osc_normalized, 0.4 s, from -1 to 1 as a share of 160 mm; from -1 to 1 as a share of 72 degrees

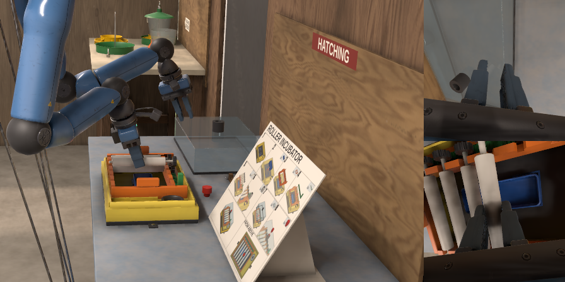R 328 -69 105, 36 14 -92, -25 -94 -24, 23. L 565 150 164, 37 -5 -93, -81 47 -35, 22. Base. Camera -321 -1832 710, 43 86 -28, 90 -43 5

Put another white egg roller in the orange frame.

[0.004, -0.001, -0.028, 0.000, 0.000, 0.000, 0.65, 0.000, 0.000, 0.000, 0.000, 0.000, 0.000, 0.54, 0.000, 0.000, 0.000]
